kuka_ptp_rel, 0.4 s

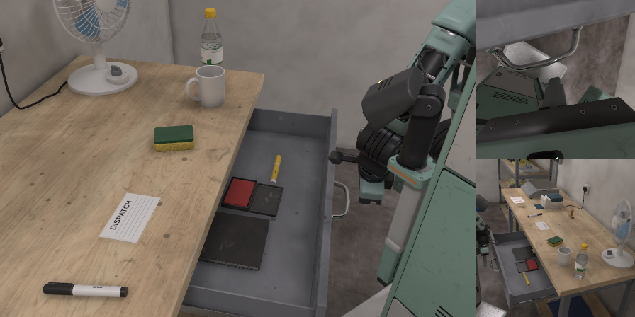R joints -65 4 22 143 -18 49 56, 283 105 68, 20 -26 -95, 68 -66 32, 0. Torso joints 451. Camera -178 766 753, 67 -43 -60, -54 -84 0

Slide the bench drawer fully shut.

PTP_REL {A1 0.61, A2 4.38, A3 -1.30, A4 -2.01, A5 -4.34, A6 -1.79, A7 2.11}
